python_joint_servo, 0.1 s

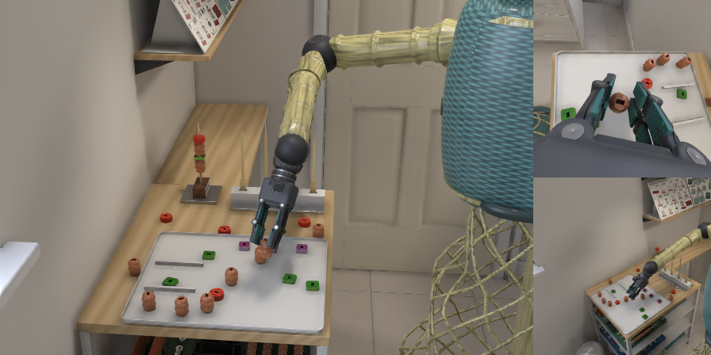R joints 79 18 75 110 56 41 28, 589 259 147, 15 61 -78, 98 -22 1, 32. Torso joints 820. Base. Camera 214 1756 1049, 22 -88 -43, -97 -24 0
arm.servo_j([1.384, 0.312, 1.316, 1.925, 0.977, 0.724, 0.486])
arm.gripper.move(0.032)
torso.move(0.820)
base.move(0.000, 0.000, 0.000)

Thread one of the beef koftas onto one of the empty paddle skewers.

arm.servo_j([1.457, 0.408, 1.293, 2.005, 1.096, 0.686, 0.377])
arm.gripper.move(0.023)
torso.move(0.819)
